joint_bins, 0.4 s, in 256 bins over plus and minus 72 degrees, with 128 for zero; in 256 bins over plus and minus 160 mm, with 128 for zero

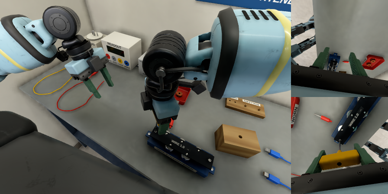R joints 131 3 -99 101 -76 79 150, 380 68 143, 1 1 -100, -81 -59 -1, 75. L joints 87 63 -48 117 102 -98 -47, 417 273 158, -7 -33 -94, 98 -17 -1, 54. Torso joints 427. Base. Camera 175 27 482, 61 23 -76, 36 -93 0

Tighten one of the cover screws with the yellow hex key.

128 129 131 128 128 131 117 148 128 128 128 128 128 128 128 124 128 128 128 128
